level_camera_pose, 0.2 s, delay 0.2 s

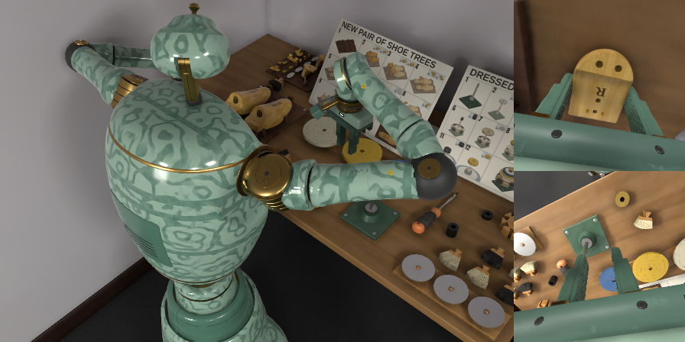R 168 864 943, 0 100 0, -58 0 82, 30. L -291 1114 1443, 9 99 11, -71 -1 70, 62. Base. Camera 1982, -4 71 71, 100 6 0
R542716486500600500442500582030 L427778611509599511429499570062 B500500500

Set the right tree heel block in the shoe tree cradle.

L428775610509599511429499570052
